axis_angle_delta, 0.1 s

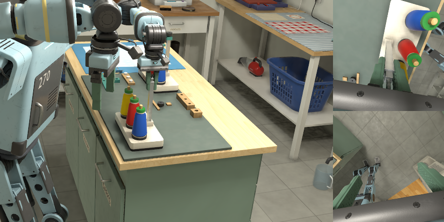R 400 -408 431, 0 0 -100, 0 -100 0, 110. L 413 214 215, 0 1 -100, -88 -47 0, 16. Base. Camera 714 -1513 936, -12 90 -42, 98 17 8

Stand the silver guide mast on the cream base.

right position: 0.0 0.0 0.1
left position: -0.1 0.1 -0.3; rotation: -0.19 0.89 -0.43 0.1; gripper: 3.3
base: 0.0 0.0 0.0
